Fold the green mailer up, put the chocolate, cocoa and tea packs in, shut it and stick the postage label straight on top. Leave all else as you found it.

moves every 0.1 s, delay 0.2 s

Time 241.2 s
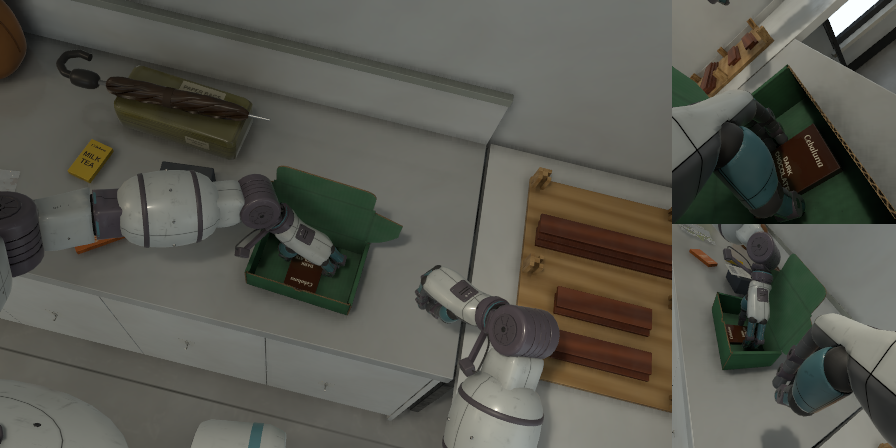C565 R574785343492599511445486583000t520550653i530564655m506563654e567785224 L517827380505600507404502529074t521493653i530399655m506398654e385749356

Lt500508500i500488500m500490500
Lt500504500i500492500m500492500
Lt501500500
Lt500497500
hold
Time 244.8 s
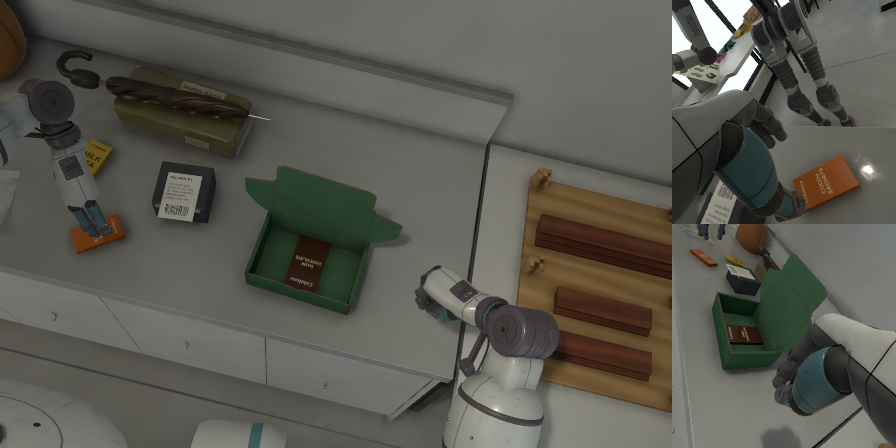C565 R573784343492599511445486583000t520550653i530565655m506564654e567786224 L398801396505600499457503590080t521492653i530391655m506392654e318725341

hold
L500521499
L499542497
L499552497500499501500e510520499
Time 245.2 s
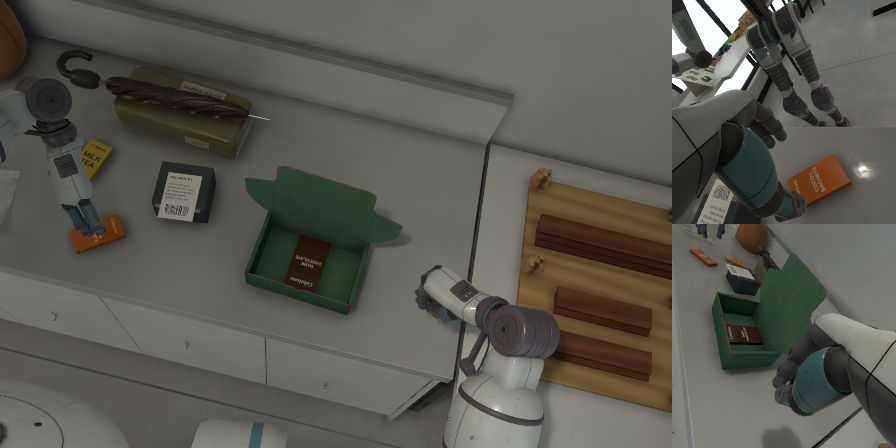C565 R574784343492599511445486583000t520550653i530565655m506564654e567785224 L398804396504600499458502591080t521492653i530391655m506392654e319726341

L499545499e510516500
L500538500e509514500
L500533498500500500500
L500517500
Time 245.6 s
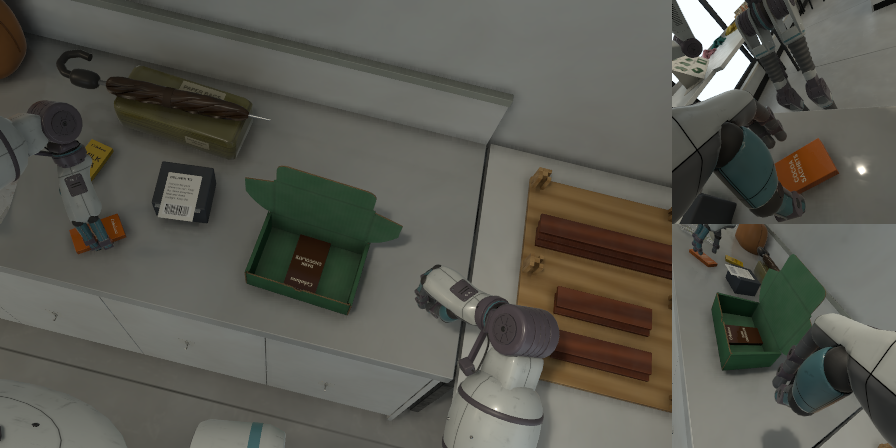C565 R574785343492599511445486583000t520550653i530565655m506564654e567785224 L398824395503600499457503590080t521492653i530391655m506392654e323734341

L500505500
hold
Lt500497500m500502500
Lt500494500i500504500m500505500
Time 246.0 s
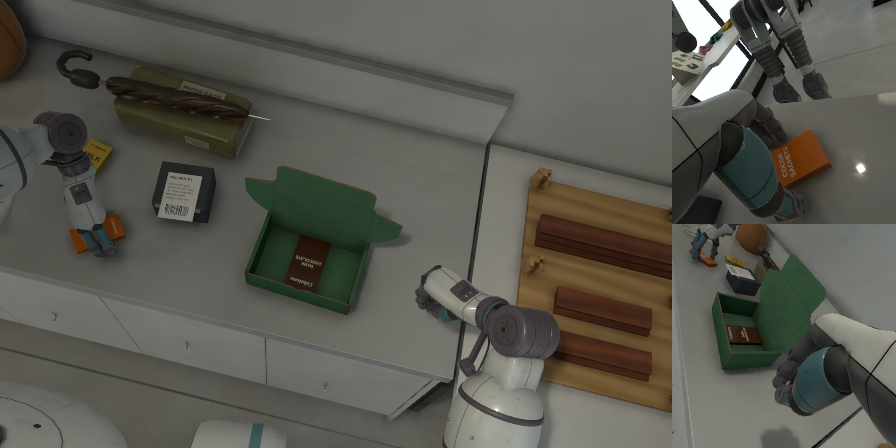C565 R574785343492599511445486583000t520550653i530565655m506564654e567785224 L398828395503600500457502590081t521493653i530391655m506392654e324735341

hold
Lt500494500i500504500m500505500
Lt500494500i500504500m500505500
Li500504500m500505500
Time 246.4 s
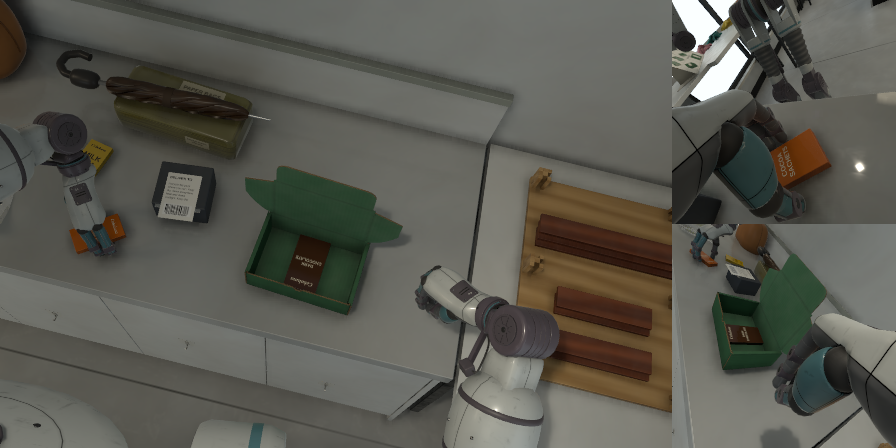C565 R574785343492599511445486583000t520550653i530565655m506564654e567785224 L398828395503600500457501590075t521492653i530395655m506397654e324735341

Li500504500m500505500
Lt500494501i500504500m500505500
Lt500493501i500505500m500505500
Li500505500m500505500
